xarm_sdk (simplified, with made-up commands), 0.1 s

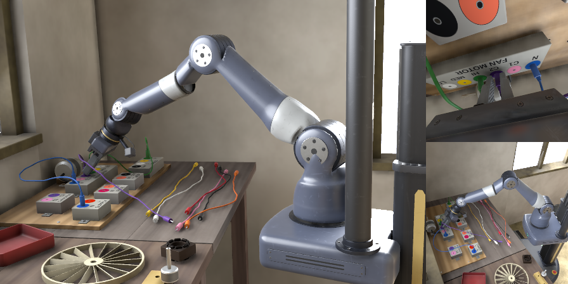R 785 7 65, 59 17 -79, -29 96 -2, 15. Base. Camera -314 1203 458, 48 -86 -20, -88 -48 -4
arm.set_servo_cartesian([784.8, 6.8, 64.6, -178.6, 37.9, -162.2])
arm.set_gripper_position(115)
base.move(0.0, 0.0, 0.0)

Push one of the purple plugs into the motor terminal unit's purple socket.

arm.set_servo_cartesian([784.6, 6.6, 63.8, -178.6, 37.9, -162.2])
arm.set_gripper_position(182)
base.move(-0.1, 0.0, 0.0)
